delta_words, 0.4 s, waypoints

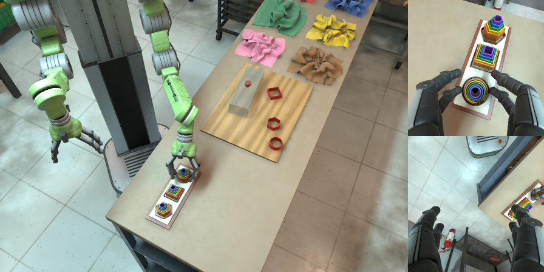R -441 964 625, 4 99 -11, 97 -1 22, 126, tips 18 -74 147, 18 74 147, -18 74 147, -18 -74 147. L -108 1184 651, -9 84 -53, -98 0 18, 53, tips 18 35 147, 18 -34 146, -18 -35 146, -18 35 146. Base. Camera 1237, -2 82 58, 100 2 0

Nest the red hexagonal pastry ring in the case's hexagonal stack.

R right 0i500500500m500500500 L right 6 up 31 away 4 open 1t500500499m500500500r500501500 B500500500
